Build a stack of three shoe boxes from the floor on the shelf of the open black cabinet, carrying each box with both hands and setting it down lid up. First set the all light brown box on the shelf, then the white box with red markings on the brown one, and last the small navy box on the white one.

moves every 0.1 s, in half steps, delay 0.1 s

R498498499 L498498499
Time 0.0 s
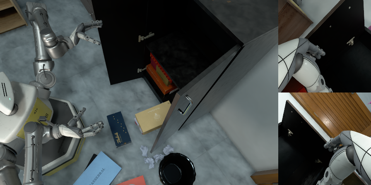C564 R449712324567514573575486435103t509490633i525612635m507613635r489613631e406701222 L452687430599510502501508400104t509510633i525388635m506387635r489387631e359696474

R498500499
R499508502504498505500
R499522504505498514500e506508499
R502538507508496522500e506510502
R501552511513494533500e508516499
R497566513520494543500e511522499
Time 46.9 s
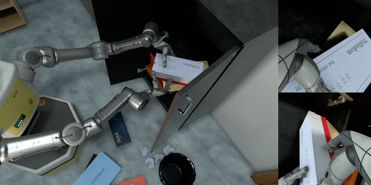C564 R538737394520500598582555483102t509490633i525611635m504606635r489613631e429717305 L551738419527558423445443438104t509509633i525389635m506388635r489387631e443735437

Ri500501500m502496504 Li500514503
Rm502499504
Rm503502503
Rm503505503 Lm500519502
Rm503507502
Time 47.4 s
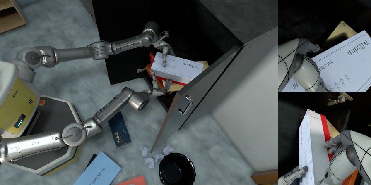C564 R538737394520500598581555483101t509490633i525613635m505603636r489613631e429717304 L551737419527557423445443439104t509509633i525389635m507387635r489387631e443735437

Rm503508502
Rm503509502
Rm503508502
Rm502505502 L496502476494506501500i498515503
R484492511504494498500m502498502 L495498486497504500500t500499500m498520501
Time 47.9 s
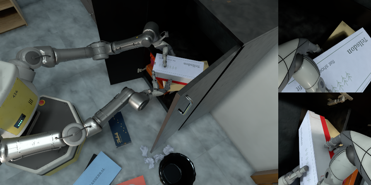C564 R538737394520500598581555483103t509490633i525613635m508619635r489613631e429717305 L551738419527558423445444438104t509507633i526387634m507387635r489387631e443735437

R492498501503498500500m500493502 L498494499500502500500i498515504
R481498498m499491503 L501492511499502502500i499515504
R465496496m499490502 L503490522m500512500
R456494494507494498500m498490501 L494488524498506506500i500505500m500505500
R455492496508494496500m499492500 L481484521500508513500t500499500i500497499m500499500
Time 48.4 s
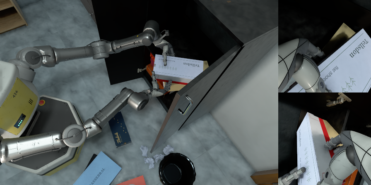C564 R536737393521501598581556482103t509490633i525613635m508614637r489613631e429723299 L552736422526559424446444438087t509507633i524403639m506405636r489387631e444732438

R453492502509492495500m499499499 L470482520501512521500t500503500i501487497m501486500
R447492507512492494500m499502499 L463482519499512527500i501486497m501484499
R444494510512492494500m499503499 L458486518500512530500i501490498m501487499
R447498510511490496500 L459492517501512531500t500501500m500494499
R453500512509492495500 L465496513501512528500
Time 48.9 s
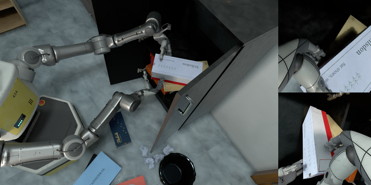C564 R523735395515492598584553491103t509490633i525613635m506612636r489613631e424737292 L543734427506562422453433443104t509510633i525388635m506389636r489387631e447721440

R461500511508494496500 L468500508500510523500
R475500509505496496500 L479500504502506514500
hold
hold
hold
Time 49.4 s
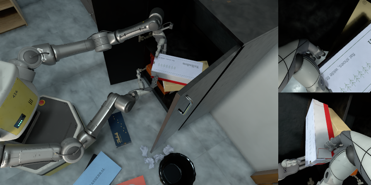C564 R517736397512488599586551496103t509490633i525613635m506612636r489613631e422741291 L537734429493563422460427445104t509510633i525390636m506388635r489387631e449717440

R498496499500496500500 L494498495500496500500
R503496500500488500500 L484498485498490499500
R508496503500486500500 L479498478498486499500
R508496506 L484498478498490499500
R503496512500496500500 L490498480
